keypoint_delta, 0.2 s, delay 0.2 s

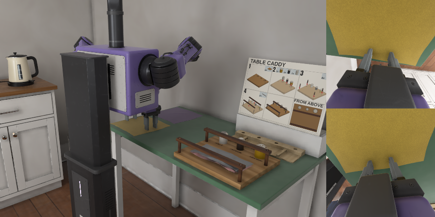R -62 549 1441, 0 100 0, 77 0 64, 47. L -189 549 1595, 0 100 0, -77 0 -64, 47. Base. Camera 567, 0 29 96, 100 -1 0

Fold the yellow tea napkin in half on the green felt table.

R500503500504500504496500497 L500504500503501504496501497 B500500500
